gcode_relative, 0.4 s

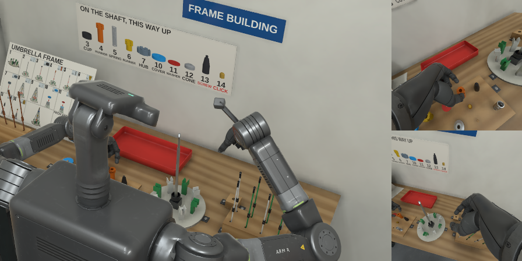R 489 -92 381, 5 49 -87, 100 -9 0, 11, tips 15 29 125, 16 66 126, 7 44 74, -10 40 66, -21 39 60. L 551 335 86, -6 -36 -93, -98 18 0, 17, tips 15 -24 125, 16 -69 125, 7 -43 74, -10 -41 66, -21 -40 59. Base. Camera -572 -457 1247, 74 32 -59, 44 -90 6

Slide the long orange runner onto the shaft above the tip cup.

T1 G91 G1 X0.0 Y0.0 Z0.0 A0.0 B0.0 C0.0 S11.4
T2 G91 G1 X-1.8 Y-0.7 Z-27.6 A0.6 B0.0 C0.0 S17.2
